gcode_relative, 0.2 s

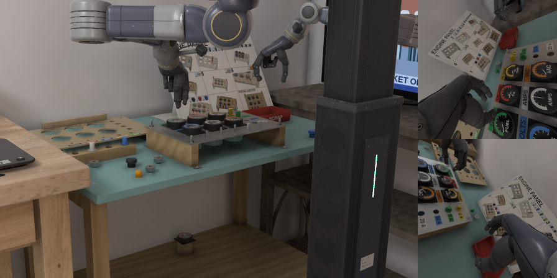R 451 -269 173, 0 0 -100, 79 62 0, 62, tips 15 8 124, 24 85 125, 6 85 125, -10 40 66, -21 39 60. L 473 72 131, 2 -3 -100, -66 75 -4, 27, tips 15 -26 124, 23 -67 125, 6 -68 125, -10 -40 66, -22 -39 59. Base. Camera -924 1022 500, 77 -58 -27, -60 -80 1

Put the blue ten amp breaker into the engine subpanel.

T1 G91 G1 X-0.1 Y0.3 Z0.1
T2 G91 G1 X2.8 Y46.7 Z-4.0 A0.8 B0.3 C-2.9 S26.7
